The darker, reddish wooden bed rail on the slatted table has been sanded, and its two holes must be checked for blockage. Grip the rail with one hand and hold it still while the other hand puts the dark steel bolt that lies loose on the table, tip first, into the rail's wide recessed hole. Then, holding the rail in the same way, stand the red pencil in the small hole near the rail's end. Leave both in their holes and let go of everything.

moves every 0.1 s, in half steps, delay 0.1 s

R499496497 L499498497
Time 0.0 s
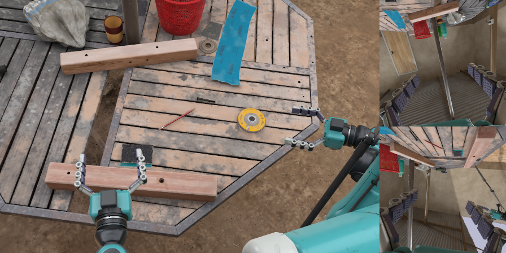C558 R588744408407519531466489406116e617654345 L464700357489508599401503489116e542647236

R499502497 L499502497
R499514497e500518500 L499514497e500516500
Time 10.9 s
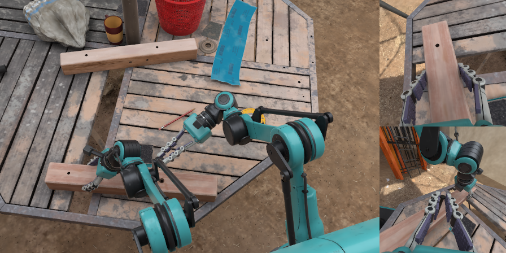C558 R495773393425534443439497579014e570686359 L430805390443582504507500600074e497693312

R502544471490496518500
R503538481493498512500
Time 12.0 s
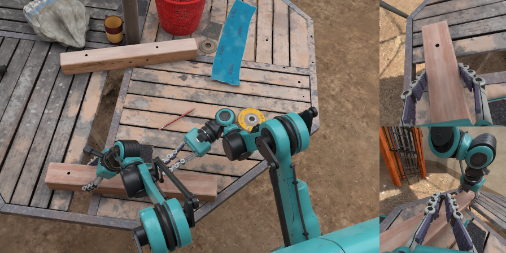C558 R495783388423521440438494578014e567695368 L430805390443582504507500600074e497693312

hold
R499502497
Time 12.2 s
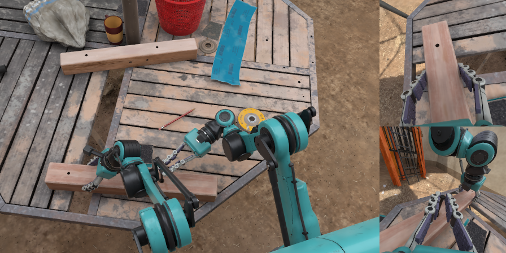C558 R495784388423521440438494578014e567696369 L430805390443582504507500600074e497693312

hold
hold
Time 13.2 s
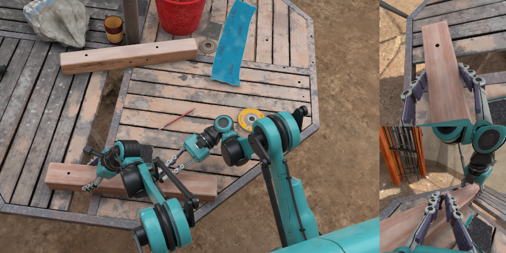C558 R495793387422521440438494578014e565702374 L430805390443582504507500600074e497693312

R501528498
R501518498
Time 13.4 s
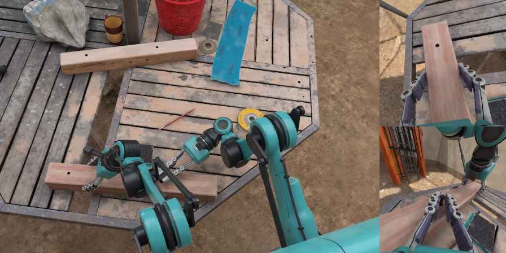C558 R495797388422521440438494578014e564705376 L430805390443582504507500600074e497693312

hold
hold
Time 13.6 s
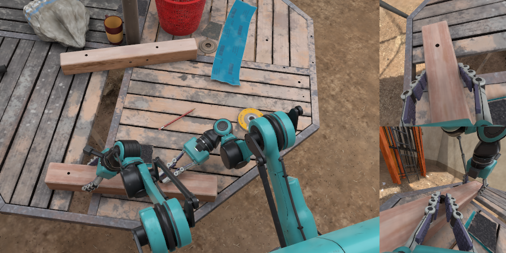C558 R495798388423521440438494578014e563707377 L430805390443582504507500600074e497693312

hold
hold
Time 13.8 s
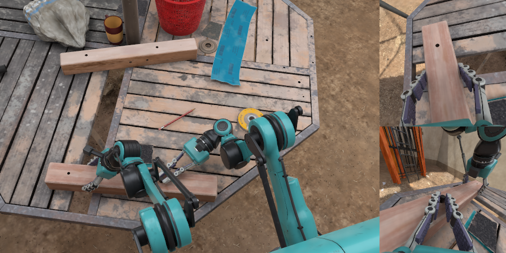C558 R495798388423521440438494578014e563707377 L430805390443582504507500600074e497693312

R499496497500500500520
hold
hold
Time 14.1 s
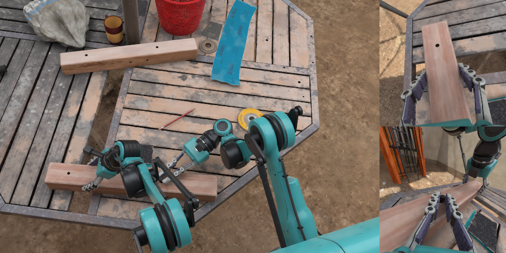C558 R495798388423521440438494578016e563707377 L430805390443582504507500600074e497693312

hold
hold
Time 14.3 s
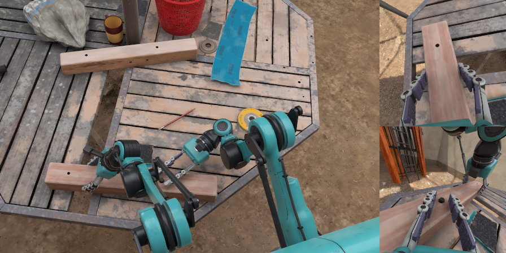C558 R495798388423521440438494578034e563707377 L430805390443582504507500600074e497693312

hold
R504490502502502496500
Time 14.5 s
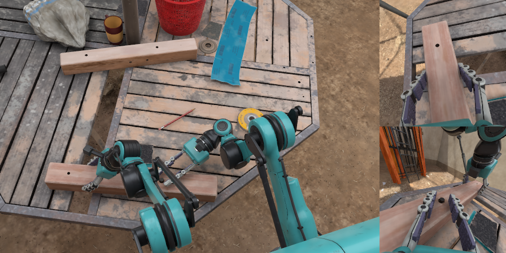C558 R495798388423521440438494578034e563707377 L430805390443582504507500600074e497693312

R509474509505504487500
R513460523508506473500
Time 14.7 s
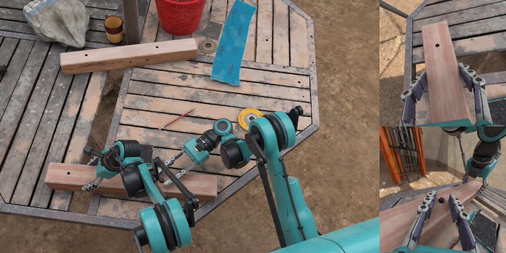C558 R495798388423522441438495579034e563707377 L430805390443582504507500600074e497693312

R513452539514506458500
R509456555517506448500
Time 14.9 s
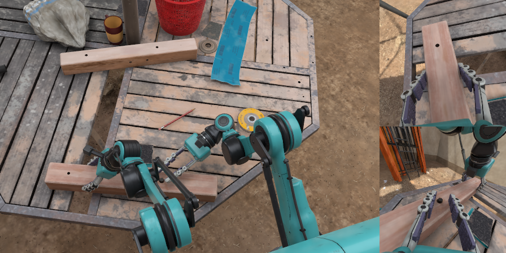C558 R496794390424530443439498579034e565701374 L430805390443582504507500600074e497693312

R505462565522506444500
R502472572523504442513
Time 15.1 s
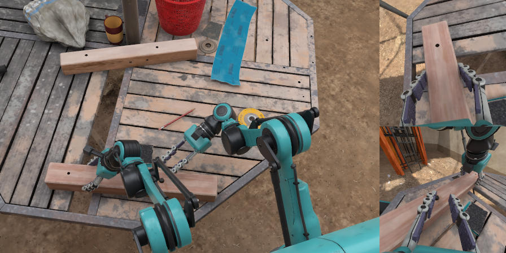C558 R497790397431549447441505581034e568691365 L430805390443582504507500600074e497693312

R499478577526502441500
R496484582528500440500
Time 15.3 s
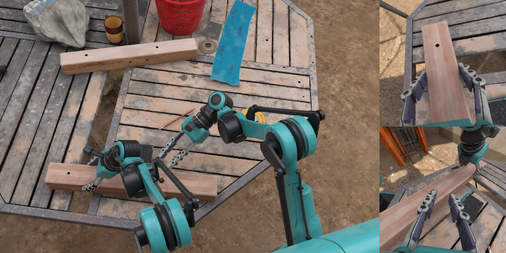C558 R497789403440563451442509581040e568688360 L430805390443582504507500600074e497693312

R495488584533498440500
R494494586535498441500
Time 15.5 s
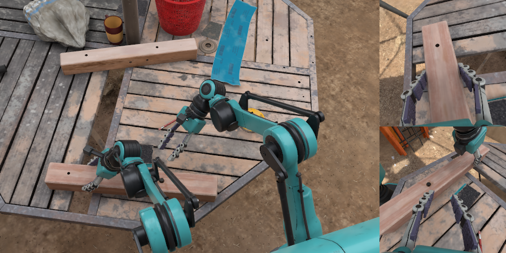C558 R497788409450574455443512582047e567687359 L430805390443582504507500600074e497693312

R493500587538496443500
R489504590540496444500
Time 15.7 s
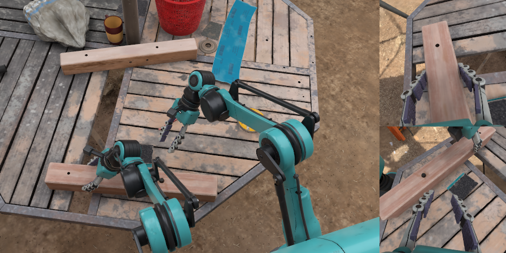C558 R496788416464585462445514582047e565687358 L430805390443582504507500600074e497693312

R489508590543494446500
R489514590545494447500
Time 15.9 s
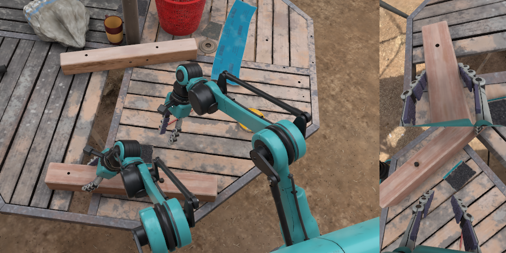C558 R496789426483595474446513583047e559690359 L430805390443582504507500600074e497693312

R489520590549492449500
R488530587550492450500
